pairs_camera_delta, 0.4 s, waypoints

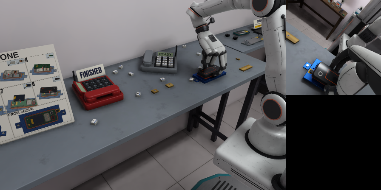R 347 -132 1231, -2 82 57, 59 48 -65, 55, tips 21 28 176, 34 104 177, 9 104 176, -14 59 80, -31 59 73. Base. Camera 616, 2 -82 -56

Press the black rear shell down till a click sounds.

position x=+0 y=-4 z=-3 grip=+11 thumb thumb_x=+0 thumb_y=-6 thumb_z=+0 index index_x=+0 index_y=+6 index_z=+0 middle middle_x=+0 middle_y=+6 middle_z=+1 ring ring_x=+0 ring_y=-1 ring_z=+4 little little_x=+0 little_y=-2 little_z=+4 | base forward=+0 left=+0 turn_left=+0.0
